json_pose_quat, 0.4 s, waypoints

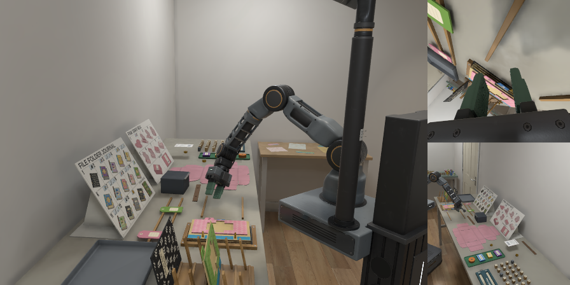R 467 275 68, -28 55 -78, -8 -83 -56, 33. Base. Camera -596 1009 581, 80 -55 -22, -57 -82 1
{"arm": {"position": [0.467, 0.275, 0.068], "rotation": [0.294, -0.944, -0.004, 0.147], "gripper": 0.033}, "base": [0.000, 0.000, 0.000]}

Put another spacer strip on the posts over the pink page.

{"arm": {"position": [0.553, 0.277, 0.068], "rotation": [0.119, -0.974, 0.185, 0.062]}}
